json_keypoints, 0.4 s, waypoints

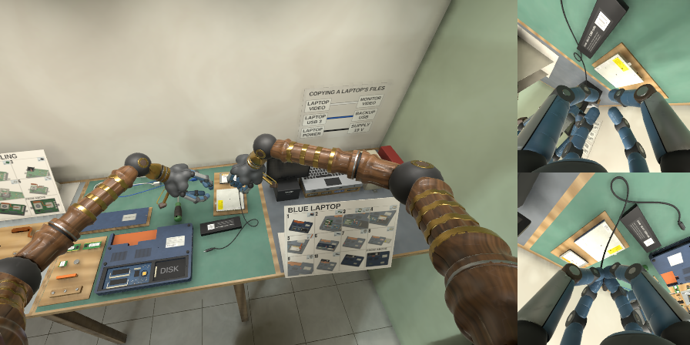R 760 84 189, 21 37 -91, -29 91 30, 3, tips 0 -10 176, 12 -1 177, 3 12 177, -13 -2 178. L 740 223 171, 21 -65 -73, -6 74 -67, 30, tips 0 25 178, 25 0 178, 0 -25 178, -25 0 178. Base. Camera 119 2 951, 68 0 -74, 0 -100 0
{"right": {"points": [734.3, 39.9, 297.4, 763.0, 73.8, 185.3, 756.3, 94.4, 192.1], "thumb": [0.0, -10.1, 176.3], "index": [11.9, -1.3, 177.1], "middle": [2.9, 12.2, 177.1], "ring": [-13.0, -2.3, 178.4]}, "left": {"points": [715.1, 300.5, 258.9, 738.4, 241.3, 154.1, 741.2, 204.1, 187.7], "thumb": [0.0, 25.0, 178.4], "index": [25.1, -0.3, 178.5], "middle": [-0.4, -24.8, 178.5], "ring": [-24.8, 0.2, 178.3]}, "base": [0.0, 0.0, 0.000]}

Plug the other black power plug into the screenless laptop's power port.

{"right": {"points": [734.8, 39.6, 297.4, 762.7, 75.1, 185.7, 756.7, 93.2, 191.8], "thumb": [0.0, -6.6, 174.5], "index": [4.4, -0.3, 172.8], "middle": [0.3, 4.8, 173.2], "ring": [-3.7, 0.2, 172.9]}, "left": {"points": [679.1, 276.1, 250.6, 685.0, 228.0, 138.1, 714.7, 197.3, 163.7], "thumb": [0.0, 25.1, 178.4], "index": [25.2, -0.3, 178.5], "middle": [-0.4, -24.4, 178.6], "ring": [-24.0, 0.2, 178.0]}}
